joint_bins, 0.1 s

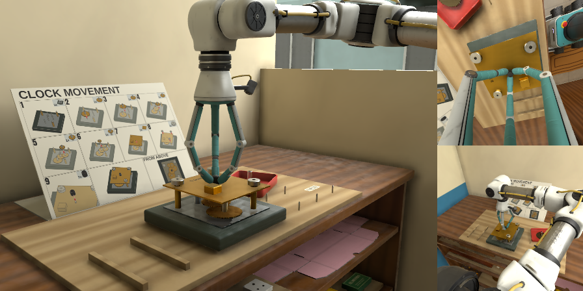R joints 108 25 -95 110 100 -87 -48, 548 5 104, 0 0 -100, -67 74 0, 10, tips 0 -11 198, 10 6 199, -10 5 199. Torso joints 256. Base. Camera 31 577 320, 65 -73 -20, -75 -67 0

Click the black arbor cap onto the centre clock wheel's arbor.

127 128 128 128 127 129 128 0 128 128 128 128 128 128 128 128 128 128 128 128 128
